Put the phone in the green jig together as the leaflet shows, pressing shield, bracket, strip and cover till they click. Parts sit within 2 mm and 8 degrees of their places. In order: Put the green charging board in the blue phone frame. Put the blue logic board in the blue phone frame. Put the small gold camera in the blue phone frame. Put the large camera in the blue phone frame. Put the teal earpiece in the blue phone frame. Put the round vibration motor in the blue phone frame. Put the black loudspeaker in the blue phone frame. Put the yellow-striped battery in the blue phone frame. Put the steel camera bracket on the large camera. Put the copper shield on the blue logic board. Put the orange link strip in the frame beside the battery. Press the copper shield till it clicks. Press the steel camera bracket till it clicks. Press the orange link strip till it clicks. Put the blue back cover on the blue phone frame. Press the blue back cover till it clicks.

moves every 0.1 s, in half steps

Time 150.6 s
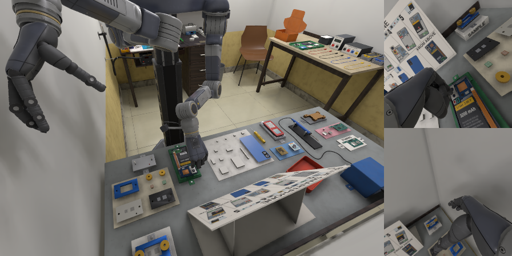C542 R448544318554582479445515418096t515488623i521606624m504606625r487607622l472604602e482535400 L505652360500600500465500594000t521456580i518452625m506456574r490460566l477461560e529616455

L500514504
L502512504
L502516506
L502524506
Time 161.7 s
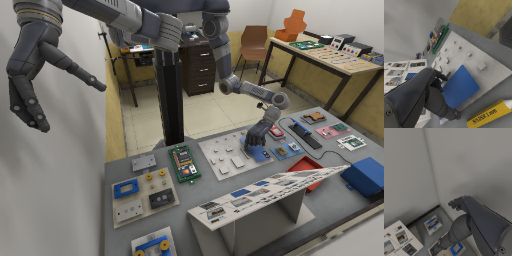C542 R448544318553582479445515418096t515488623i521606624m504606625r487607622l472604602e482535400 L580656391510594468594502535059t515504625i515403626m506457574r490460566l479461559e556618473

L498504502
L498502502
hold
Lt500497500i500502500
Lt500496500i500503500
Lt500496500
Lt500496500i500502500
Lt500496500i500502500
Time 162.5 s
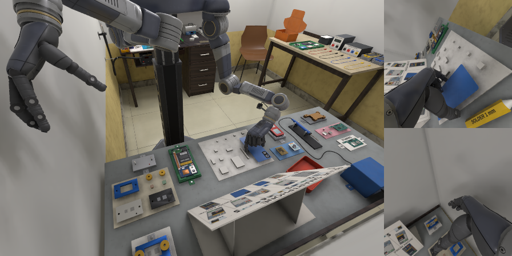C542 R449544318553582479445515418096t515488623i521606624m504606625r487607622l472604602e482535400 L580657391510594468594502535055t515501625i516406626m506457574r490460566l479461559e555618473

Lt500496500i500502499
Lt500496500i500502499
Lt500496500i499503500
Lt500499500i499501500
Lt500496500i500506500m500500499r500500499
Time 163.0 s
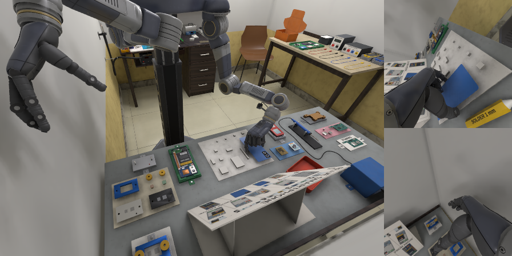C542 R449544318553582479445515418096t515488623i521606624m504606625r487607622l472604602e482535400 L580657391510594468594502535050t515497624i515409625m506457574r490460566l479461559e555618473

Lt500495500i500507500m500500497r500500497l500500498
L500494502t501494500
L500490502t500492500i500506500m500500497r500500497l501500497
L498484502m500500497r500500497
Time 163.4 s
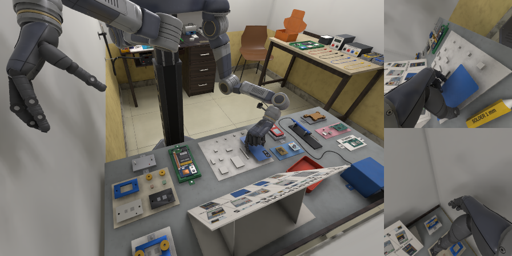C542 R448544318553582479445515418096t515488623i521606624m504606625r487607622l472604602e482535400 L580656391510594468594502535048t515496624i515411625m506456571r490460563l479461557e556618473

L498482502i501507501m500500497l501499498
L498488502m500500497r500500497l500499498
hold
hold
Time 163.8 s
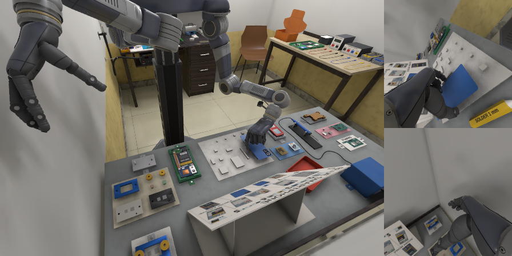C542 R448544318553582479445515418096t515488623i521606624m504606625r487607622l472604602e482535400 L580654391510594467594502535048t515496624i515410626m506456568r490460560l479460555e556618473

Lm500499499r500499499l500499499
L498496500
L490486500498500498500
L478476498498498496500
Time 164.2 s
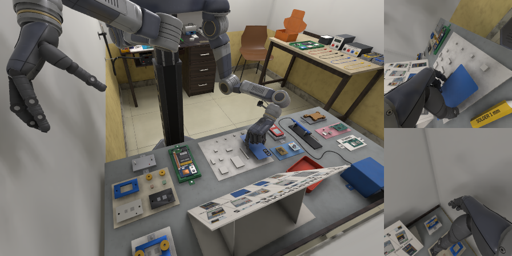C542 R449544318553582479445515418096t515488623i521606624m504606625r487607622l472604602e482535400 L579653391510594467594502535048t515496624i515411626m506456567r490459559l478459554e555618473

L456472492
L434472485498500500500
L412476481496502502500
L398480477496502504500
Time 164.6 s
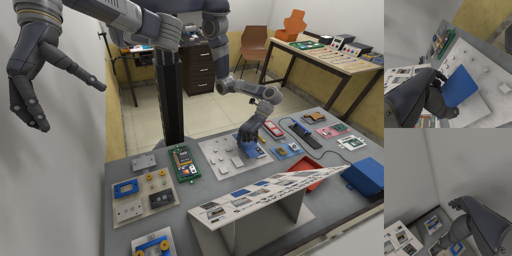C542 R448544318553582479445515418096t515488623i521606624m504606625r487607622l472604602e482535400 L566647388511593466594502535048t515496624i515411626m506455567r490459559l478459554e550620474

L394486477496504506500
L394488477496504508500
L394492477496504510500
L394496477496504512500
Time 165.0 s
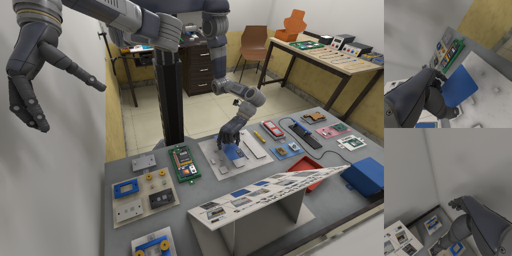C542 R448544318553582479445515418096t515488623i521606624m504606625r487607622l472604602e482535400 L545645382506593463594507533048t515496624i515411626m506455567r490459559l478459554e545621475

L394496477498504510500
L394498477500504508500
L394504477
L394506477502500500500
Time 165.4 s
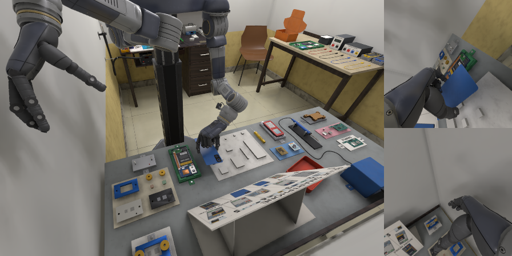C542 R448544318553582479445515418096t515488623i521606624m504606625r487607622l472604602e482535400 L518645376499593463594513530048t515496624i515411626m506455567r490459559l478459554e542621473

L400510477504498498500
L410514479502498496500
L428520485502498492500
L446524489502496490500
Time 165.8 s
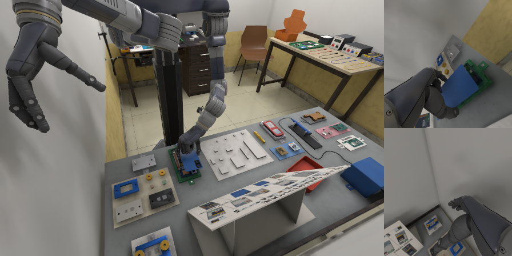C542 R448544318553582479445515418096t515488623i521606624m504606625r487607622l472604602e482535400 L500648371502594466594510532048t515496624i515411626m506455567r490459559l478459554e540620466

L470524494502496492500
L488520500
L498510502
hold
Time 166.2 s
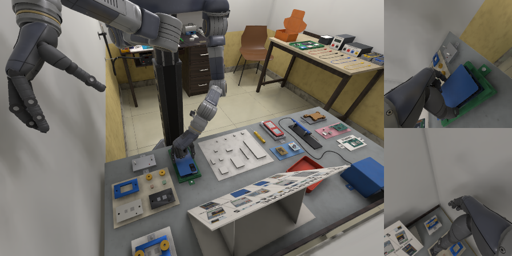C542 R448544318554582479445515418096t515488623i521606624m504606625r487607622l472604602e482535400 L494653370507594467594505534048t515496624i515411626m506455567r490459559l478459554e539619464

hold
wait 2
L502498502
hold
L502500502
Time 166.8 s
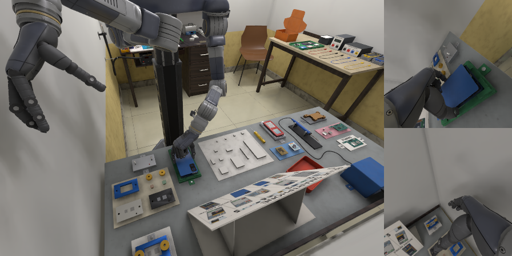C542 R448544318554582479445515418096t515488623i521606624m504606625r487607622l472604602e482535400 L494653370507594467594505534048t515496624i515411626m506455567r490459559l478459554e539619465

hold
hold
Lt502493501i500507500
L500500504500500498500t501495501i499505500
L500502504t501496501i500504500m500501501r500500501l500501501
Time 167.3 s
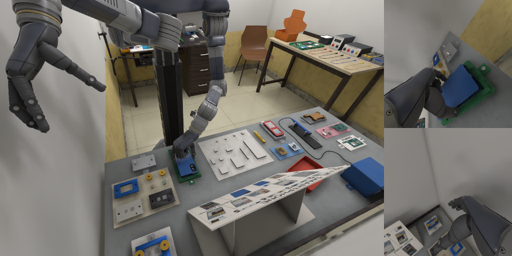C542 R448544318554582479445515418096t515488623i521606624m504606625r487607622l472604602e482535400 L495653370507594467594504534049t516496624i515411625m506455567r490459559l478459554e539619465

L498504504t500496500i500503500
L498506502m500501502r500500502l501501502
L498504502t499497500i500503500m500500502r500500502
L498502504m500500503r500500502l501500502
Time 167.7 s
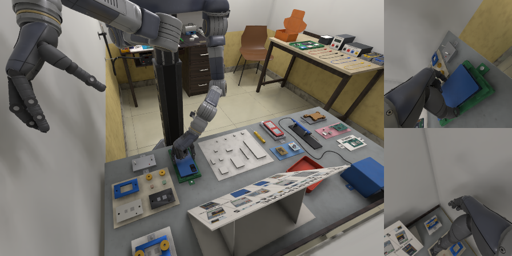C542 R448544318554582479445515418096t515488623i521606624m504606625r487607622l472604602e482535400 L494654370508594467594504534049t515497624i515410625m506457569r490459561l479460555e539619465

L500502504t500498500i500501500m500500501r500500501l500500501
Lt501500500i501500500m500500499r500500499l499500499
Lt501501500i500499500m500500498
Lt501503500i500497500
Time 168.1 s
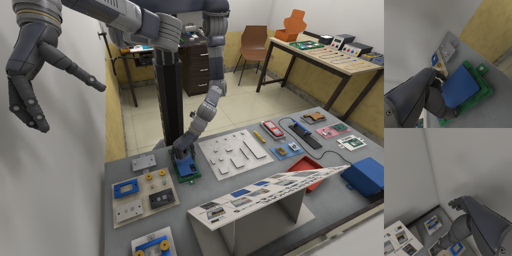C542 R448544318554582479445515418096t515488623i521606624m504606625r487607622l472604602e482535400 L494655370508594467594504534050t515498624i515409625m506456569r490459561l478460555e539619465

Lt500504500i500496500
Lt500505500i500494500m500500501r500500501l501500501
Lt500503500i500496500m500500503r500500502l501501502
Lt500501500m500500505r500501503l501501503
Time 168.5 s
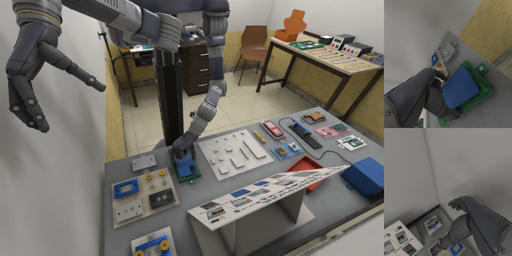C542 R448544318554582479445515418096t515488623i521606624m504606625r487607622l472604602e482535400 L494655370508594467594504534058t515503624i515403625m506457569r490459562l479460556e539619465

Lr500501503
Li500501500m500500503l500500502
L500492502r500500502
L500480502l500500501
